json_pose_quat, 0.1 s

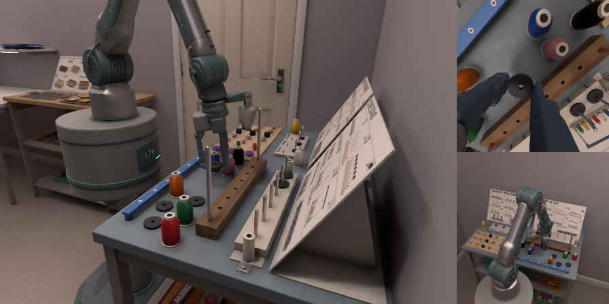R 487 -145 79, 12 5 -99, 90 41 13, 42. Base. Camera 716 -834 395, -27 89 -37, 95 30 1
{"arm": {"position": [0.487, -0.145, 0.079], "rotation": [0.038, 0.538, 0.840, 0.056], "gripper": 0.042}, "base": [0.000, 0.000, 0.000]}

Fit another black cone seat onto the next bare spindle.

{"arm": {"position": [0.526, -0.153, 0.113], "rotation": [0.036, 0.538, 0.840, 0.056], "gripper": 0.030}}
